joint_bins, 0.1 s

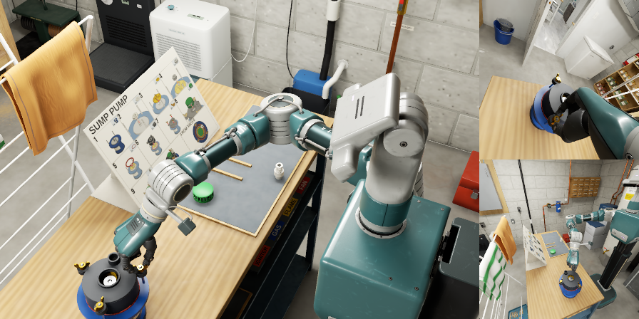R joints 76 30 -82 103 69 -58 16, 515 74 165, 0 -1 -100, 52 86 -1, 3, tips 13 35 124, 16 61 124, 6 45 65, -10 42 58, -22 41 52. Torso joints 758. Base. Camera -15 620 1194, 33 -64 -70, -89 -45 -1

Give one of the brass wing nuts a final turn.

125 121 130 133 105 103 171 1 128 128 128 128 128 128 128 128 128 128 128 128 128 128 128 128 128 128 128
